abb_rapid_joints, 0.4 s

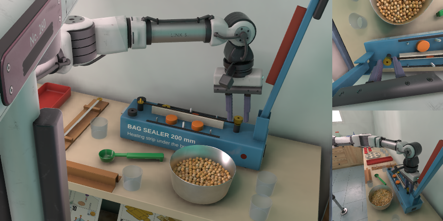R joints 11 88 86 69 -90 -85 110, 674 -485 115, -3 -14 -99, 18 97 -14, 29. Torso joints 609. Base. Camera -300 -310 710, 85 0 -52, 4 -100 7
MoveAbsJ [11.4,88.1,86.3,69.0,-90.0,-85.3,110.2], vmax, fine, tool0;
g_MoveTo 28.6;
Set_torso [609.3];
Set_base [0.0,0.0,0.0];

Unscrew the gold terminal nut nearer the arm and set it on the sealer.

MoveAbsJ [11.3,87.4,85.3,69.2,-89.1,-85.7,128.1], vmax, fine, tool0;
g_MoveTo 9.6;
Set_base [0.0,0.1,0.0];
